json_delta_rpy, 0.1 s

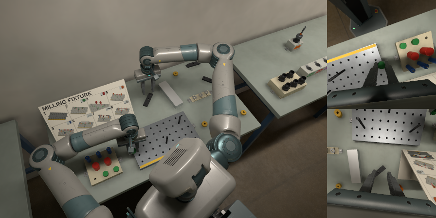R 601 -301 158, 0 0 -100, 33 94 0, 42. L 398 -39 88, -1 1 -100, 43 90 1, 27. Base. Camera -5 166 1136, 39 -39 -83, -66 -75 4

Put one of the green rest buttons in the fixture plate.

{"left": {"position": {"x": -3.1, "y": -27.5, "z": -0.4}, "grip": 0.13}}
